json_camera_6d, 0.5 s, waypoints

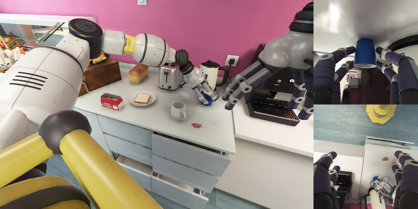R 387 0 477, 0 79 61, -98 -13 17, 202, tips 29 -117 235, 29 116 235, -29 116 235, -29 -116 235. L 354 -65 901, 67 61 43, 5 -61 79, 70, tips 29 47 235, 29 -48 235, -29 -48 235, -29 48 235. Camera 1469, 0 -79 -61
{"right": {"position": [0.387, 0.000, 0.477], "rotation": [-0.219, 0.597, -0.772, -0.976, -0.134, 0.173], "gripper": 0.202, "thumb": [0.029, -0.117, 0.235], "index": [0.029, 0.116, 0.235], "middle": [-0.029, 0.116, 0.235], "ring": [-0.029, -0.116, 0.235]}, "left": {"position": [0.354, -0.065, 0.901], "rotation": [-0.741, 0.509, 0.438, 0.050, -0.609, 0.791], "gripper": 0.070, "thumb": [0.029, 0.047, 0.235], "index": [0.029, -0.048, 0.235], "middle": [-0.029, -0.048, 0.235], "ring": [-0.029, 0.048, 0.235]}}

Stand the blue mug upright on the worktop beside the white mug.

{"right": {"position": [0.387, 0.000, 0.477], "rotation": [-0.219, 0.597, -0.772, -0.976, -0.135, 0.173], "gripper": 0.202, "thumb": [0.029, -0.117, 0.235], "index": [0.029, 0.116, 0.235], "middle": [-0.029, 0.116, 0.235], "ring": [-0.029, -0.116, 0.235]}, "left": {"position": [0.353, -0.061, 0.904], "rotation": [-0.743, 0.507, 0.437, 0.048, -0.611, 0.790], "gripper": 0.046, "thumb": [0.029, 0.027, 0.229], "index": [0.029, -0.019, 0.227], "middle": [-0.029, -0.020, 0.227], "ring": [-0.029, 0.020, 0.227]}}
